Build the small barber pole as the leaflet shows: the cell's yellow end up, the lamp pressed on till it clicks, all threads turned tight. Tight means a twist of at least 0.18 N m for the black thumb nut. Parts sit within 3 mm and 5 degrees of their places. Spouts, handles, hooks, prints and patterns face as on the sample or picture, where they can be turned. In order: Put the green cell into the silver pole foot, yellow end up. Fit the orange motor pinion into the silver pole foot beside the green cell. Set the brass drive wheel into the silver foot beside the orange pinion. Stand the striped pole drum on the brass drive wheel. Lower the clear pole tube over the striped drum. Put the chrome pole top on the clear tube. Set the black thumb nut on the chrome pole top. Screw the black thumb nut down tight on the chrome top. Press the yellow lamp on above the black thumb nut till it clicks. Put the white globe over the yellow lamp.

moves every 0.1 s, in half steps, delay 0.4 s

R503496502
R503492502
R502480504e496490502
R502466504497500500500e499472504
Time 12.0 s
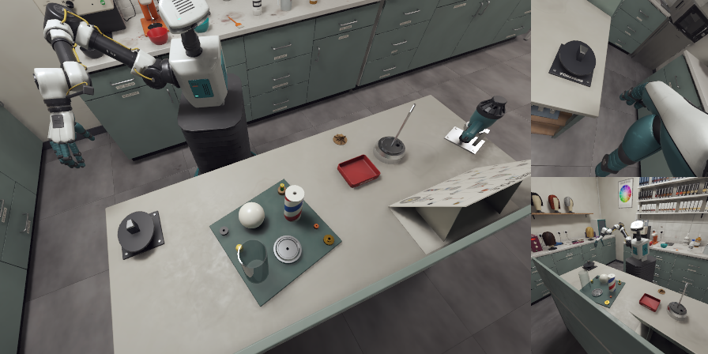C556 R345656385500600500508500400096t515488623i521606624m504606625r487607622l472604602e317599487

R502452504e504454505
R502448504e513440503
R503444502e516434502
R504446501e514436501
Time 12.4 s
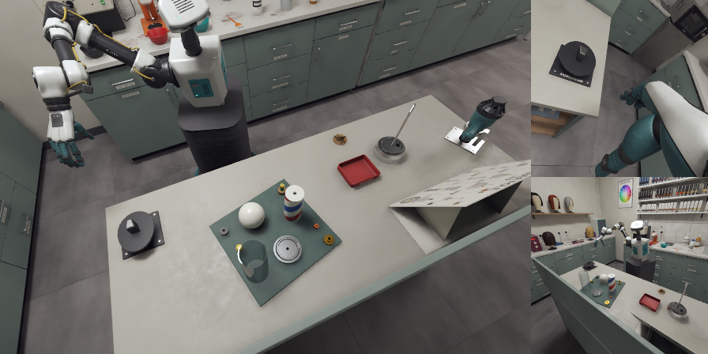C556 R345654385500600500508500400096t515488623i521606624m504606625r487607622l472604602e318598487

R503450500e508442499
R502450501e508444499
R502454501e506448499
R502454501e506448499
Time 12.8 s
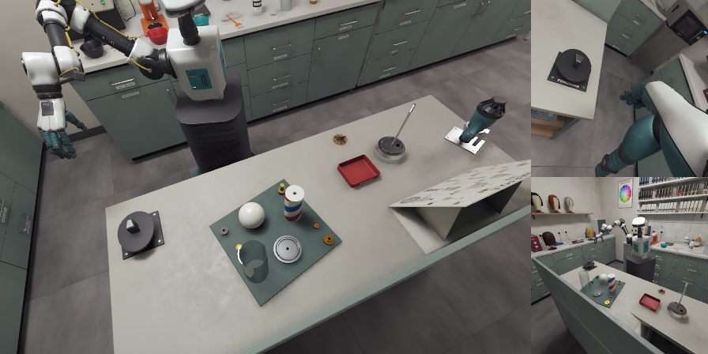C556 R345643386500600499508499400096t515488623i521606624m504606625r487607622l472604602e321586489

R503454500e506450499
R503454500e504450498
R504454501e504450498
R503454500e504450498
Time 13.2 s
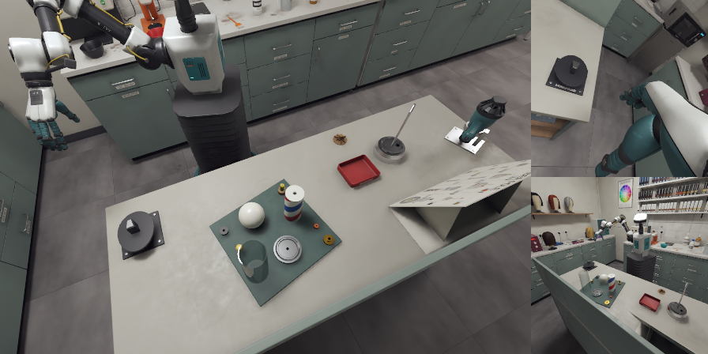C556 R345634386500600499508499400096t515488623i521606624m504606625r487607622l472604602e324573489

R503452500e507450498
R502458501e502456497
R503460500e500458497
R503460500500500500500e501456496
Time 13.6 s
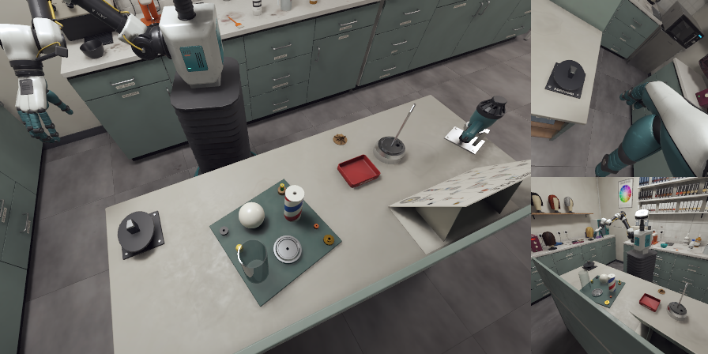C556 R345625386500600499508499400096t515488623i521606624m504606625r487607622l472604602e327562488

R503458500e501456496
R503466500e494462495
R503478500e489476494
R503492500
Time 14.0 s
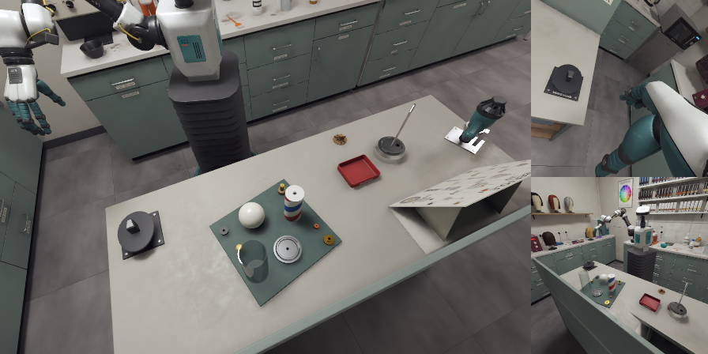C556 R345617386500600500508500400096t515488623i521606624m504606625r487607622l472604602e329551488

R502500501500500500500
R502498501
hold
R504492501
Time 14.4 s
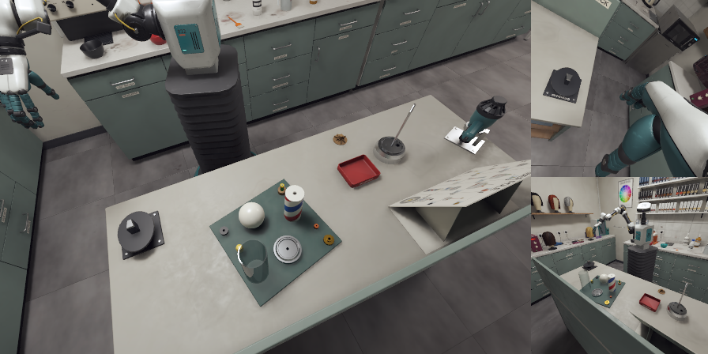C556 R345612385500600500508500400096t515488623i521606624m504606625r487607622l472604602e329543487

hold
hold
R500496500
R496494499
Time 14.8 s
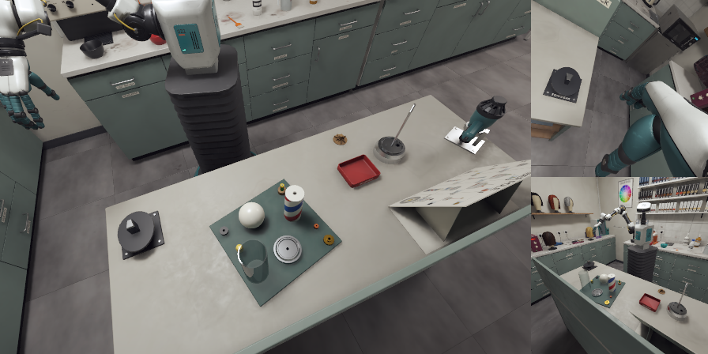C556 R345612385500600500508500400096t515488623i521606624m504606625r487607622l472604602e328543487

R493494499
R490492500497498500500
R487492500
R482494501496498499500
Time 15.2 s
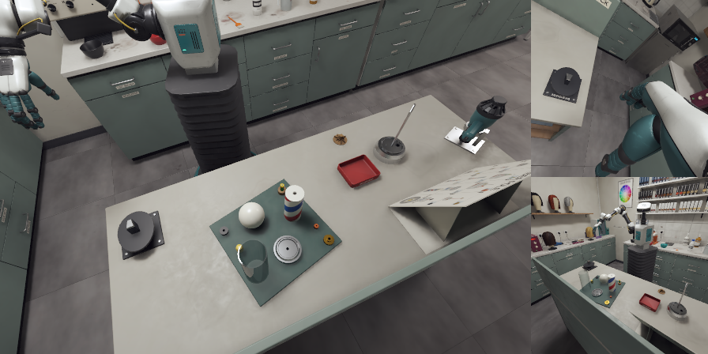C556 R345612385500600500508500400096t515488623i521606624m504606625r487607622l472604602e329543487

R478494498494498501500
R474494498494496501500
R472494496494498501500
R471496495493498499500
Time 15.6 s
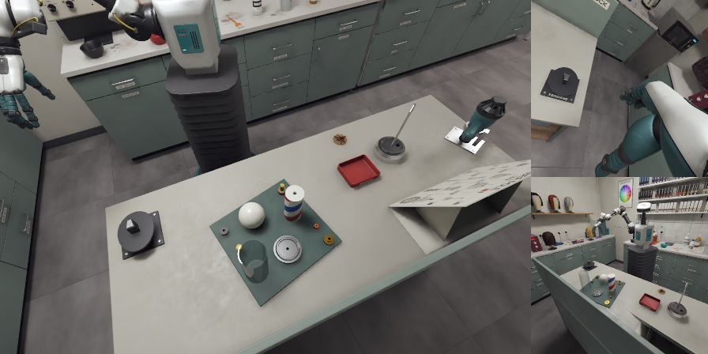C556 R342611385500600498509498400096t515488623i521606624m504606625r487607622l472604602e326545488

R468496496492498501500
R464498495492498501500
R462502493492498501500
R462506493492498501500
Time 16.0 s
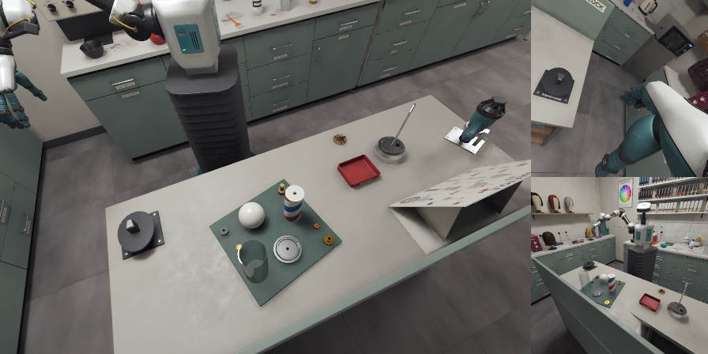C556 R336611384500600494511494401096t515488623i521606624m504606625r487607622l472604602e318552490

R462508491492500501500
R463512489492500501500
R463516489492500501500
R464522487492500501500
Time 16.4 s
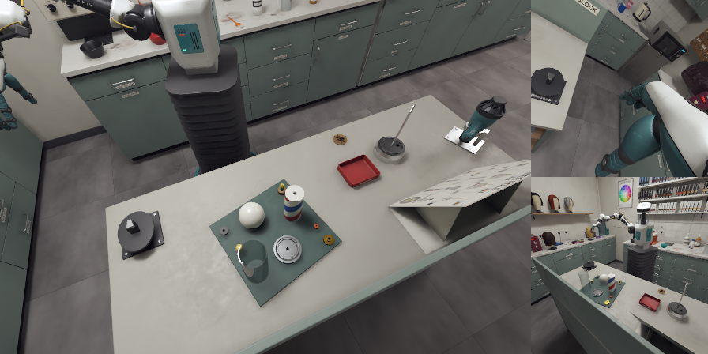C556 R328612382501599488512488401096t515488623i521606624m504606625r487607622l472604602e309564491

R467526484492502501500
R471530482493502499500
R476532482493502499500
R480534480493504499500e498612470
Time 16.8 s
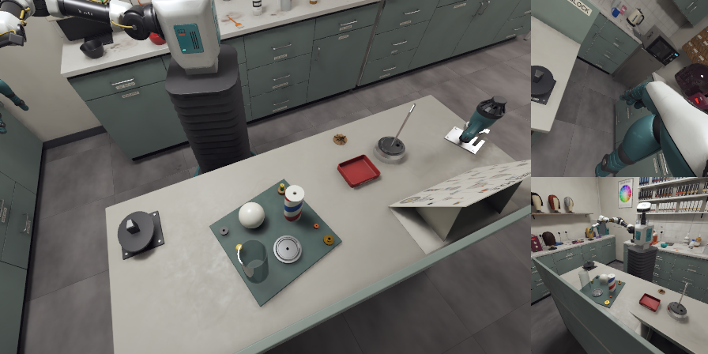C556 R320615380500598482512482402096t515488623i521606624m504606625r487607622l472604602e301580491

R487540477e504616468
R491542475496504499500e515604464
R498544473496504499500
R506548472498504499500
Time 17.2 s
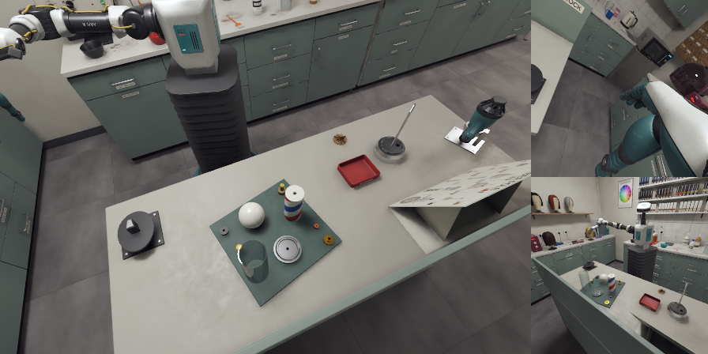C556 R313622376501597477511477403096t515488623i521606624m504606625r487607622l472604602e298599488

R515544471498504499500
R523544470500502497500
R529544469500502497500
R536542470502502497500
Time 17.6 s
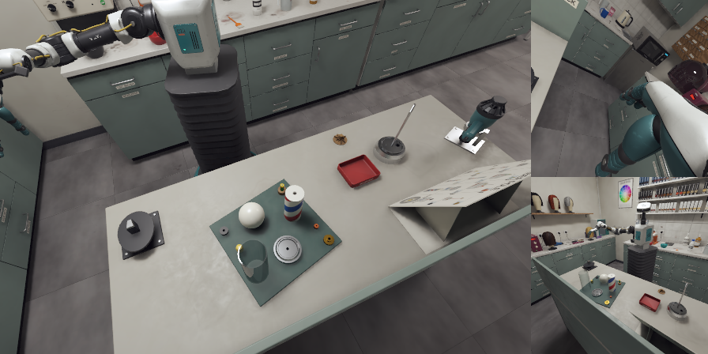C556 R311631371501597474508474404096t515488623i521606624m504606625r487607622l472604602e300621481

R542540472502502497500
R549536472502502497500
R554532473504500498500
R558528474504500498500
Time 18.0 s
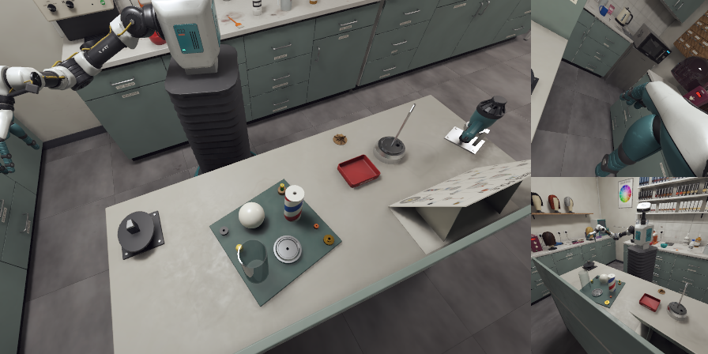C556 R316641365503597474506474404096t515488623i521606624m504606625r487607622l472604602e309639471

R560524475504498498500
R562522479505498496500
R562516482505498496500
R562514485504498498500
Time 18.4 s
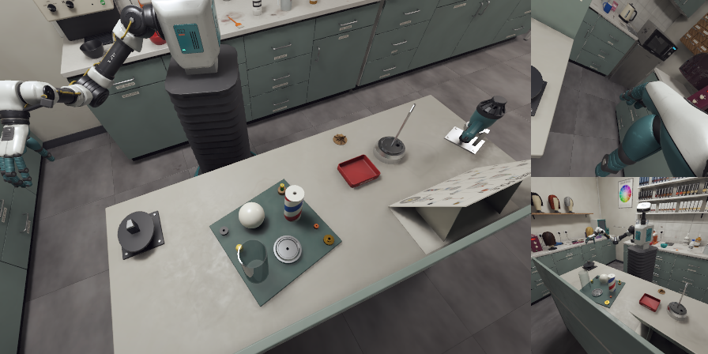C556 R326649359505597477505477403096t515488623i521606624m504606625r487607622l472604602e322652461

R562510485504496498500
R560506488506496499500
R559502490506496499500
R553502493
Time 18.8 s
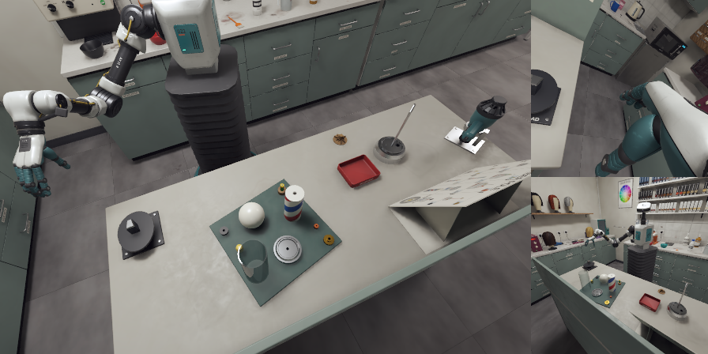C556 R338653354507598480505480402096t515488623i521606624m504606625r487607622l472604602e336659452

R548500494503498500500
R542500497504498498500
R537496498504498498500
R531496499503498500500
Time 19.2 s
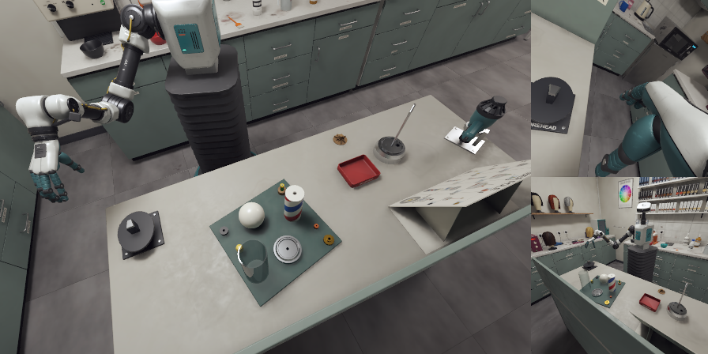C556 R349655352509598484507483402096t515488623i521606624m504606625r487607622l472604602e348661446

R523496500
R517496501500498500500
hold
hold
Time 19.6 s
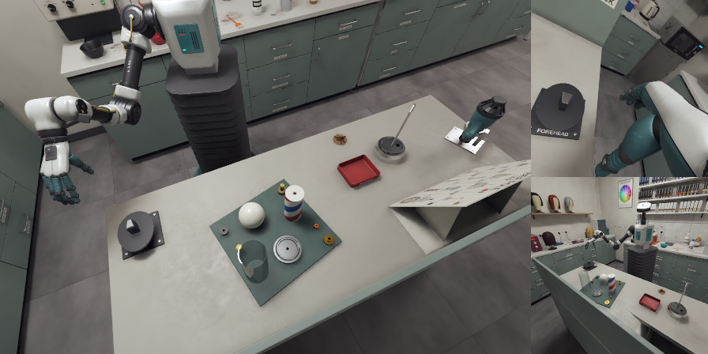C556 R357656351510599487509486401096t515488623i521606624m504606625r487607622l472604602e357662442

hold
hold
hold
R505494504
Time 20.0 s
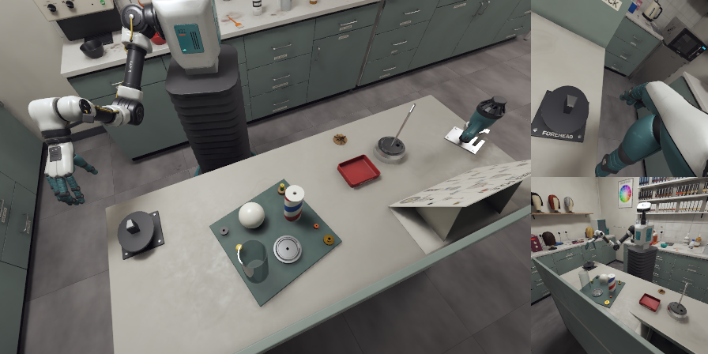C556 R360656351510599487510486401096t515488623i521606624m504606625r487607622l472604602e360662441

hold
R504494505
R502494504
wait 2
B500502503
B500508510
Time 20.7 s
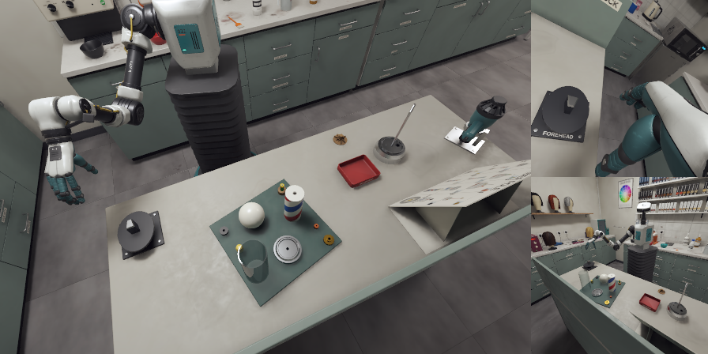C556 R360656351510599487510486401096t515488623i521606624m504606625r487607622l472604602e360662441

B501516521
B501525533
B501533544
B500540554
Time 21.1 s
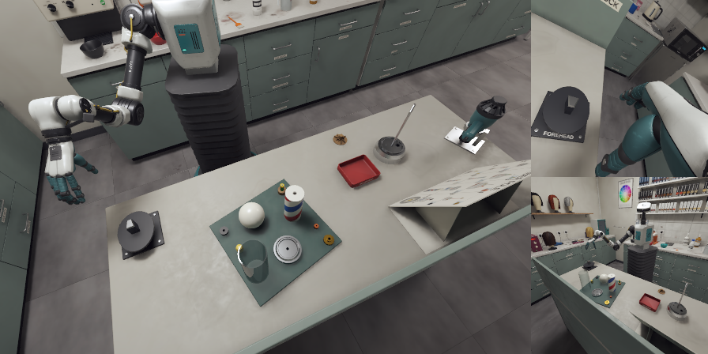C556 R361656351510599487510486402096t515488623i521606624m504606625r487607622l472604602e360662441

B500547562
B499553570
B499556575
B499558579
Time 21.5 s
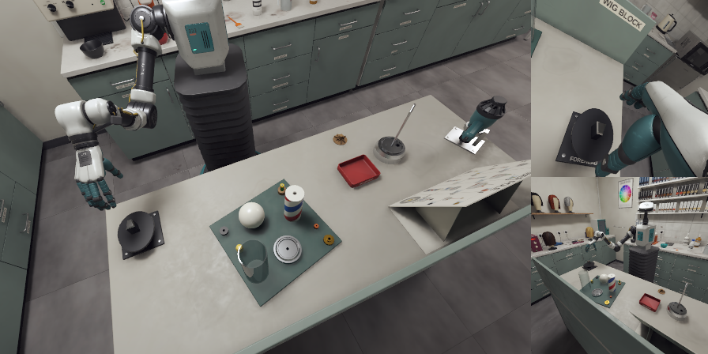C556 R389656346512599488520486403096t515488623i521606624m504606625r487607622l472604602e377662436

B499561582
B499560581
B499560580
B499557577
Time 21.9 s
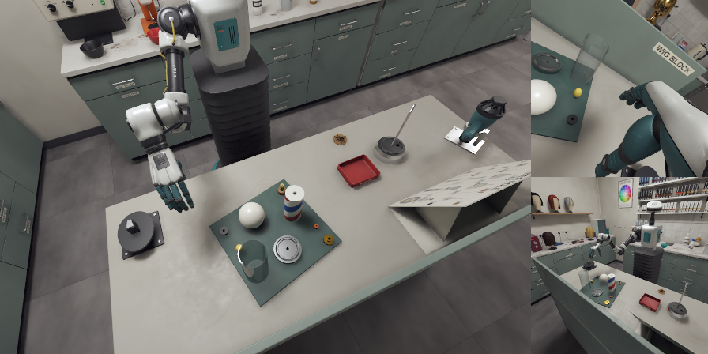C556 R446655345514599491540486409096t515488623i521606624m504606625r487607622l472604602e412662431

B499554573
B499549566
B500543558
B500537549
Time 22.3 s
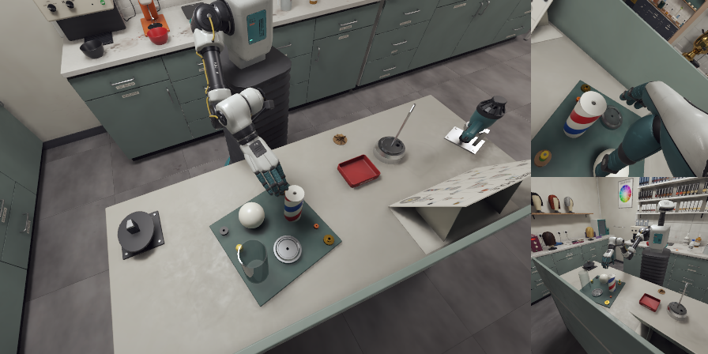C556 R509655358515599494560486421096t515488623i521606624m504606625r487607622l472604602e455662434

B500529540
B500521529
B501513517
hold
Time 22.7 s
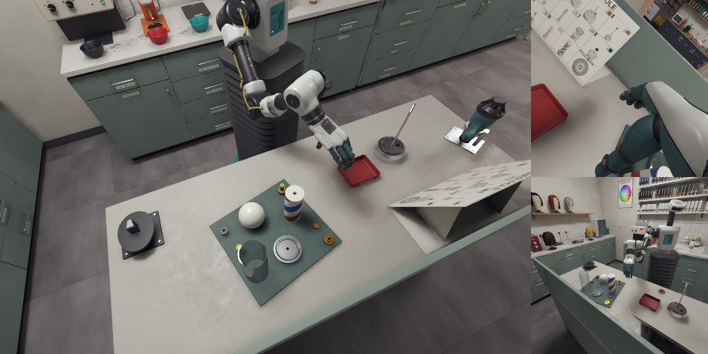C556 R555655379516599497574486434096t515488623i521606624m504606625r487607622l472604602e490662444

hold
hold
hold
hold
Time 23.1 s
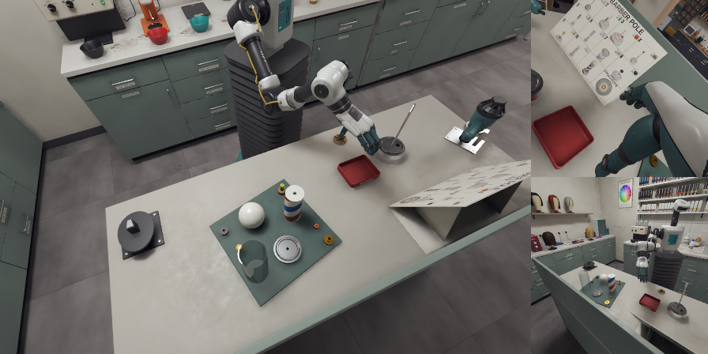C556 R572655390516599498578486439096t515488623i521606624m504606625r487607622l472604602e505662451

hold
hold
hold
hold
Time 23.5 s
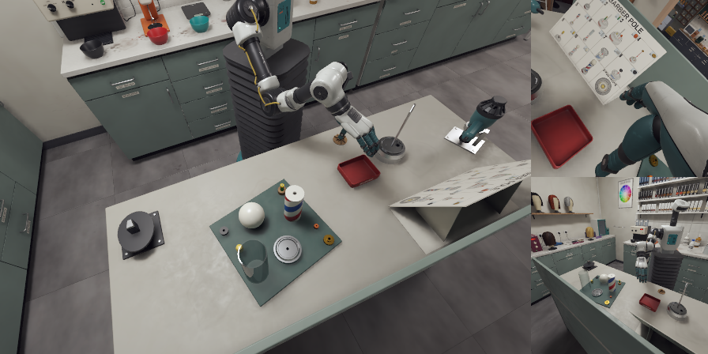C556 R571656389516599499578486439096t515488623i521606624m504606625r487607622l472604602e505662451

E497500
R500496504 E481500
E455500
E422500
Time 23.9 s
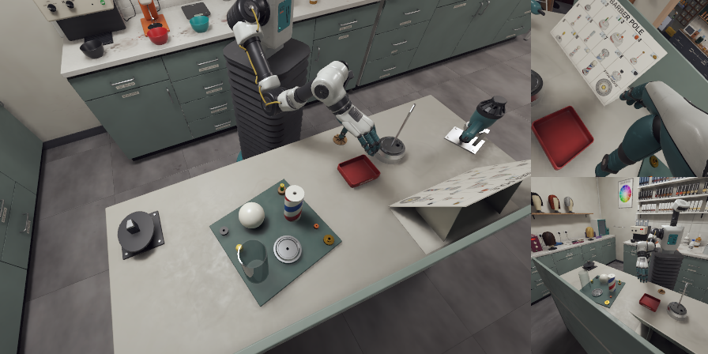C556 R572655389516599498578486439096t515488623i521606624m504606625r487607622l472604602e506662451

E390500
E365500
E348500
E340500
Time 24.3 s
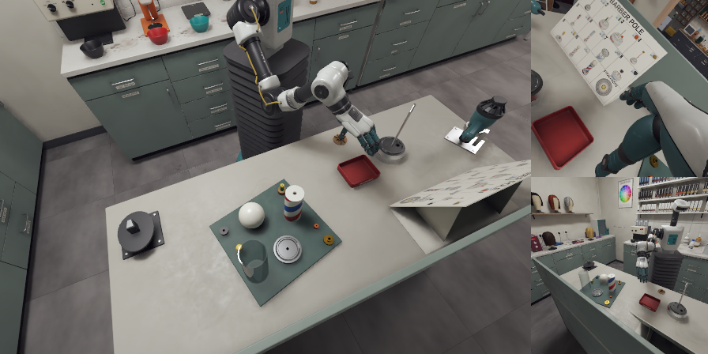C556 R572655389516599498578486439096t515488623i521606624m504606625r487607622l472604602e506662451

E343500
E357500
E381500
E412500
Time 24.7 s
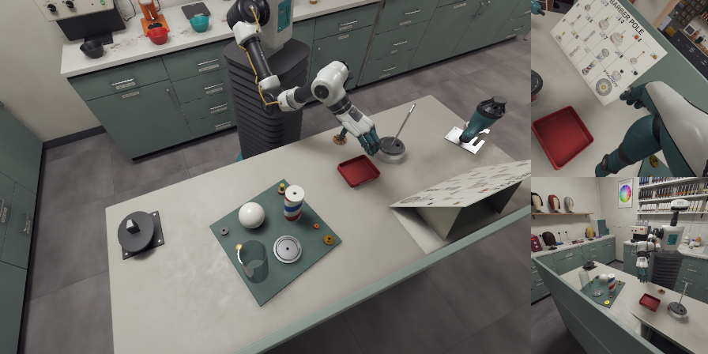C556 R572655389516599498578486439096t515488623i521606624m504606625r487607622l472604602e506662451

E446500
hold
hold
hold
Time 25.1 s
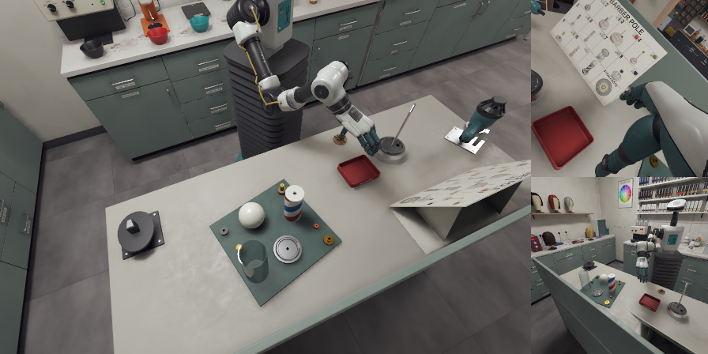C556 R572655389516599498578486439096t515488623i521606624m504606625r487607622l472604602e506662451

hold
hold
hold
hold
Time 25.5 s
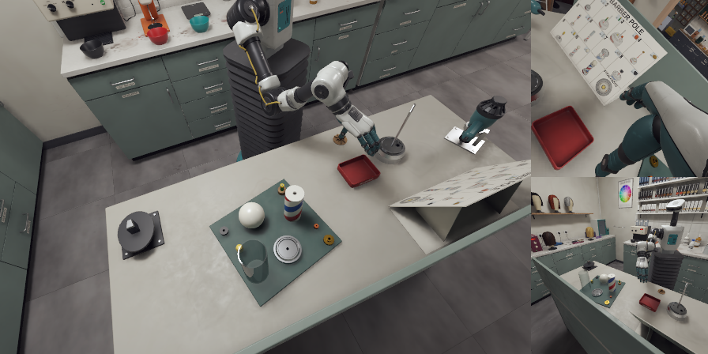C556 R572655389516599498578486439096t515488623i521606624m504606625r487607622l472604602e506662451

Ri499500500m500493500r500499500
Ri497500500m500467494r500480501l501492504
Ri495500500m501445473r501448487l503463506
Rm502451457r502439457l507440486
Ri497500500m502475462r502461448l506449460
Rm501493480r502488463l507477456
Rm500498493r501499489l501496476
Rm500500495r500500498l500500492
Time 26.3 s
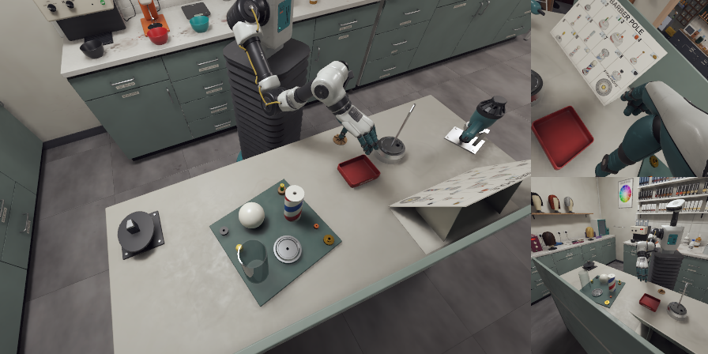C556 R572655389516599498578486439084t515488623i518605624m504569616r488579621l473589608e506662451

R496496504t500505501i500491501m500500496r500501497l500501495
R472494501493498505500t500512501i500484500
R442496497487496513500t500514501i500485496r500500498
R411510488478496522500t500512497i500486486
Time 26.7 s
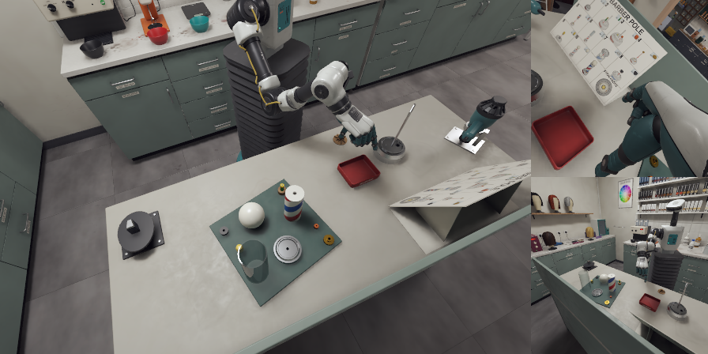C556 R572655389516599498578486439071t515488623i515605624m506543578r490540569l479538565e506662451

R393524482471494529500t500511491i501488484
R386536477465494535500t500512483i501490489
R384540473460496538500t501509486i501497496
R386546471458500538500t501510491i501497499
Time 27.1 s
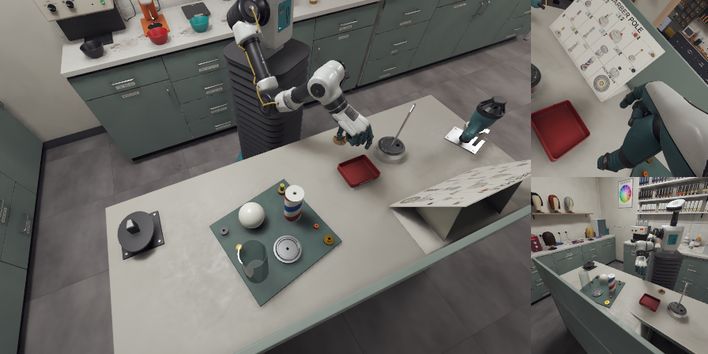C556 R566655389513599494580487441052t515499624i515589623m506543574r490540566l479539560e502663450

R390548474460502537500t499503500i501495498r500500499
R392556474463502535500t500514498i502483494m500500497r500500498l500500498
R394564476463504533500t500503499i500497500m501500500r499500500l500499500
R407576481469504527500t501513494i501492497m500500498r500500499l500500499
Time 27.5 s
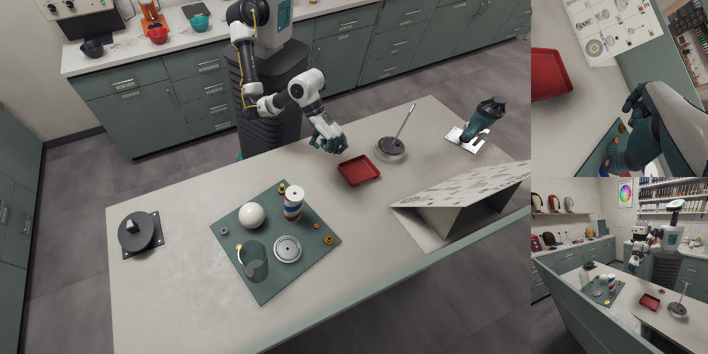C556 R543662383491595471584492446030t516515609i516575608m506543574r490540566l479539560e482668450

R427584487474504522500t500496500i498508503m500500502r500500501l500500501
R457576492483502512500i499507502
R480562498491500507500t500494502i499506503
R496532500
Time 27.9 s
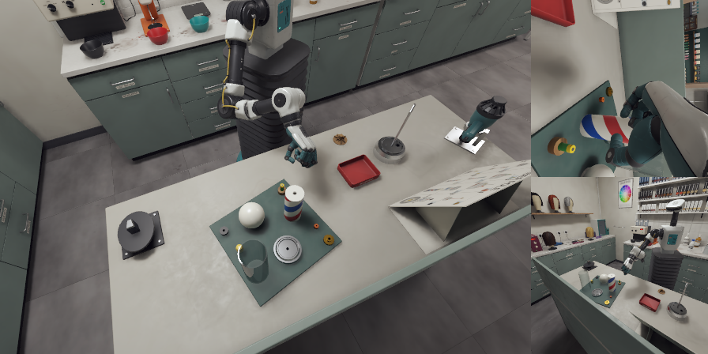C556 R520673376469579448584498446013t516526607i518564605m506543573r490540565l479539559e458670455

Ri500499500
hold
hold
hold
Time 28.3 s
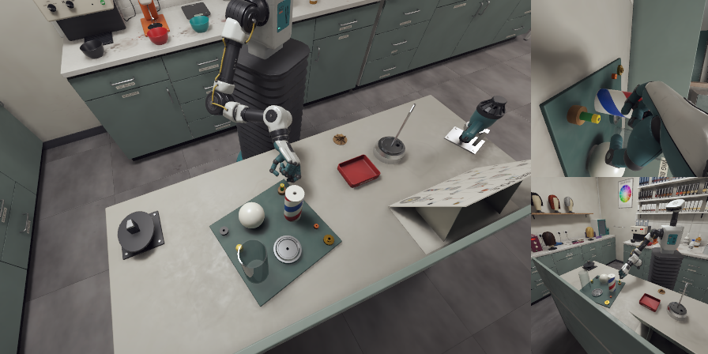C556 R509688373460568439584500445019t516523606i517571607m506543574r490540566l479539560e448673463

hold
R502496500
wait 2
R502498502
hold
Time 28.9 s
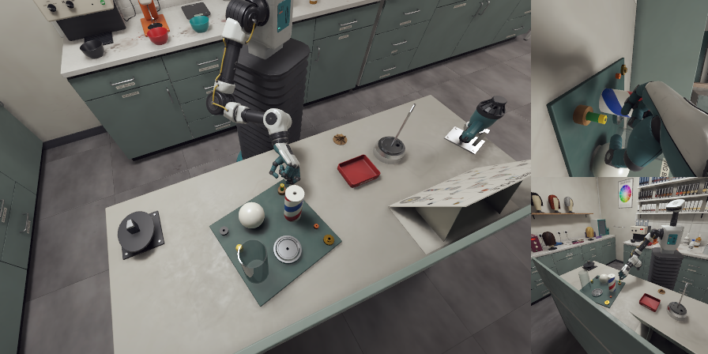C556 R509690373460568439584500445019t517523606i517570607m506543574r490540566l479539560e448673464

hold
R502512496500502500500t500502499i500498499
R501528492t501508498i501492498m500500498r500501498l500500498
R501536492t500504499i500497499m500500499r500501500l500500499
R502532498t501509498i501492498m500500497r500500498l501500498
R502518502t500497501i499503501m500500501r500500501l501500501
